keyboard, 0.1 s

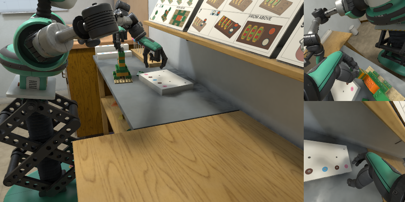R 8 313 1122, 1 100 0, 98 -1 -20, 53, tips 15 13 124, 24 81 126, 6 81 125, -10 40 66, -21 39 59. L -178 264 1304, 2 100 -5, 10 5 99, 4, tips 15 -36 124, 23 -51 124, 5 -58 125, -10 -43 55, -22 -42 51. Base. Camera 1267, -1 40 91, 100 1 0

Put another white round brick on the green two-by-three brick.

L> r2 x4 thumb 0 7 3 index 1 -1 1 middle 0 -5 3
